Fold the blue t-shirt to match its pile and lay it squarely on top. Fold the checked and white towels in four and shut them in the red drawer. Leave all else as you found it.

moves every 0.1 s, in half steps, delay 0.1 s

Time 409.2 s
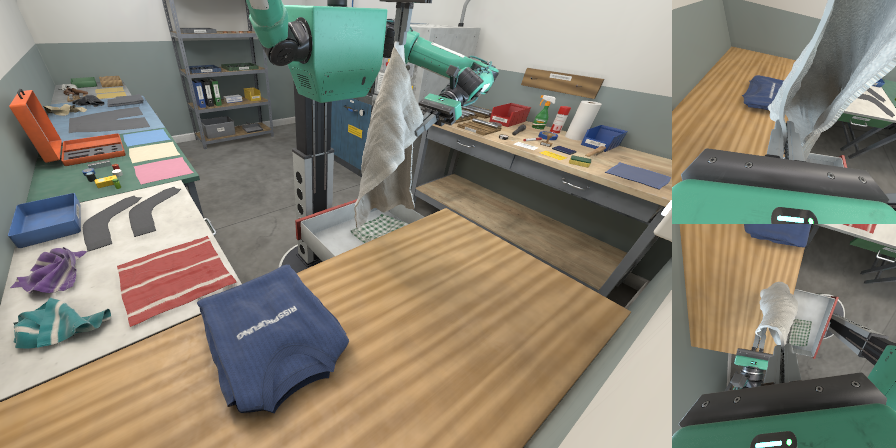C535 R545519467500600500415500553003e453456470 L563571460429550450442499582003e645552569

hold
hold
hold
hold
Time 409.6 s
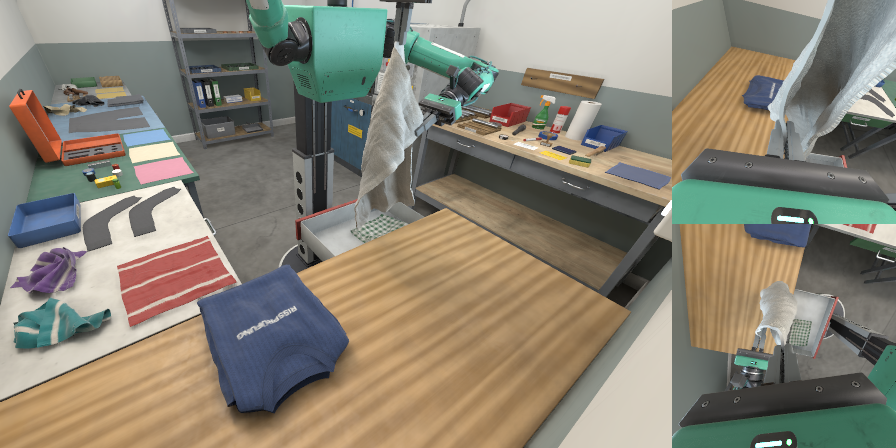C535 R545519467500600500415500553003e453456470 L563571460429550450442499582003e645552569

hold
hold
hold
hold
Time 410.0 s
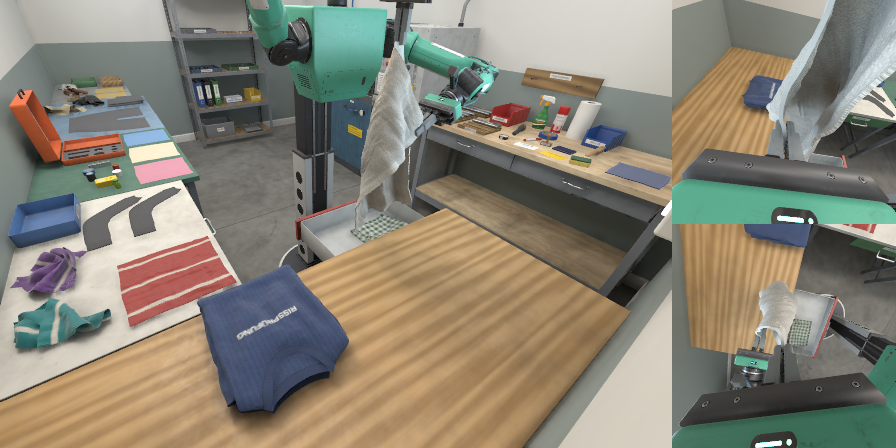C535 R545519467500600500415500553003e453456470 L563571460429550450442499582003e645552569

hold
hold
hold
hold
